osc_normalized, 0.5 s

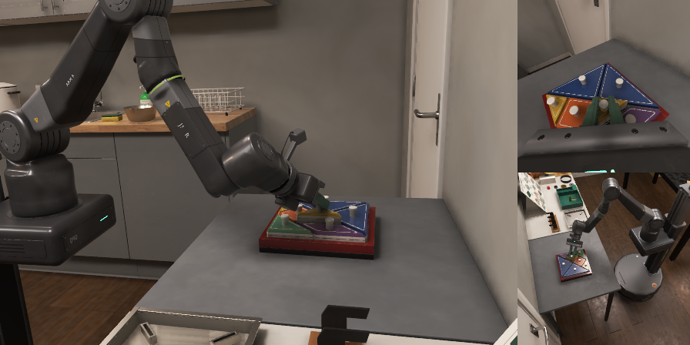R 708 4 85, 48 67 -57, 82 -58 0, 16. Base. Camera 770 -895 387, -20 95 -25, 98 19 -5

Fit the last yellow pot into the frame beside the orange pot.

[-0.001, 0.000, -0.076, 0.000, 0.000, 0.000, 1.00, 0.000, 0.000, 0.000]
